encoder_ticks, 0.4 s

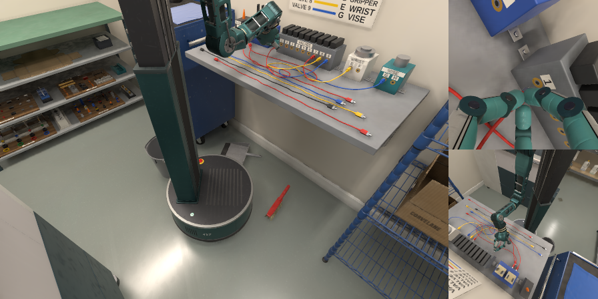R joints -44 0 105 36 -83 43, 348 364 938, 50 57 -65, 87 -33 38, 4, tips 0 -7 152, 8 5 154, -13 7 152. Torso joints 789. Base. Camera 162 -794 1391, -5 69 -72, 100 4 -3
1543,2050,3239,2458,1107,2535,4,0,-7,152,8,5,154,-13,7,152,789,0,0,2048

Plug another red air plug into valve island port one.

1542,2079,3215,2452,1097,2550,0,0,2,147,7,4,153,2,-1,143,789,0,0,2048
